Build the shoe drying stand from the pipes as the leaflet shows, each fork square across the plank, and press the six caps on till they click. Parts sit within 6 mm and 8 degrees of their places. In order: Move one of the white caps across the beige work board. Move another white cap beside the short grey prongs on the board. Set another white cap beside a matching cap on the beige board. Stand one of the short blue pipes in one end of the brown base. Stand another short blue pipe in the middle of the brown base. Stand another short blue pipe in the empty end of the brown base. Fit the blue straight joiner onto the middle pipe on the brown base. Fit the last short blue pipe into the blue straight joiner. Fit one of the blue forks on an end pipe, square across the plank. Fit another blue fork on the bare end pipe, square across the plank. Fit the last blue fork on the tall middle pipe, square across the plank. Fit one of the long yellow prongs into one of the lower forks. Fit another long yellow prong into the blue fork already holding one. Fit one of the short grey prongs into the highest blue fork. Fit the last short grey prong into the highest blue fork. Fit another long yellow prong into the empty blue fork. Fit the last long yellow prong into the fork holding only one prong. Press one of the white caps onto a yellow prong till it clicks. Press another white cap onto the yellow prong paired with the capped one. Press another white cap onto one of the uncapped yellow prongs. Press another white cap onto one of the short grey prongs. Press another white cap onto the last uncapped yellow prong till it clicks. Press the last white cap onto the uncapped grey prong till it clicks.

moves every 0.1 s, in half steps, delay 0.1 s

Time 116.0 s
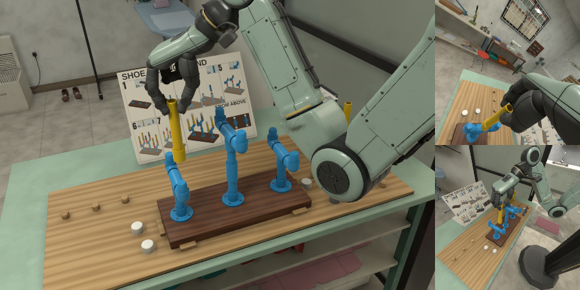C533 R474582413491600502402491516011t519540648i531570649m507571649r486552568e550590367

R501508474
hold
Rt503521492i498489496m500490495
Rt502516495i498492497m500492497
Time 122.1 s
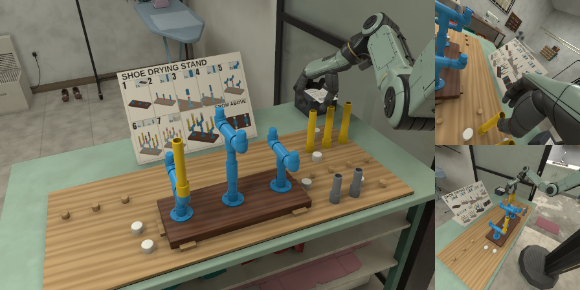C533 R567626495492600503410491543036t520528648i531584650m508584650r487549580e587577400

R498500499
hold
hold
hold
hold
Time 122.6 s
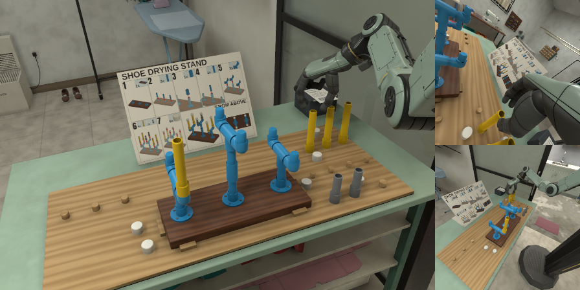C533 R567626495492600504410492543036t520528648i531584650m508584650r487549580e587577399

R499516502t500503500i499497500m500497500
R499534502t500507500i499493500m500493500
R500538500t500509500i500490500m500490500
R500532500t500511500i500489500m500489500
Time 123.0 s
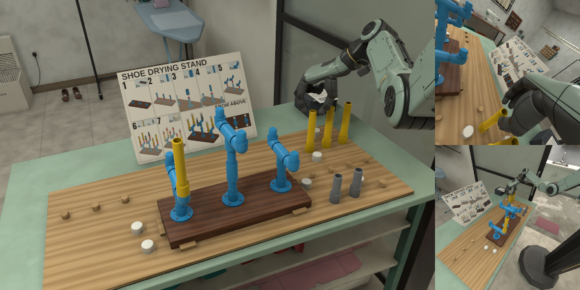C533 R566631495492600503410492543024t520534649i531577650m508578650r487549580e587577399

R500518500t500509500i500495500m500495500
Rt500503500i500495500m500495500
Rt501511496i499493498m500494497r500500499
Rt503524490i498486495m499487494r500500496
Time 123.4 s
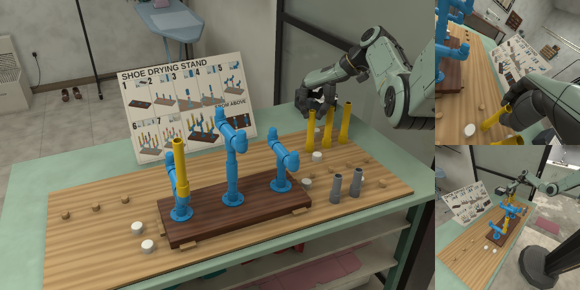C533 R566633495492600504410492543013t520539649i531571650m508572650r487549579e587577399

Rt504530487i497485493m499486492
R500496500t503528489i497487495m499488494r500500496
R500480500t503528489i497485494m499486493r500500497
R497460498t503529488i497484494m499485493r500500497
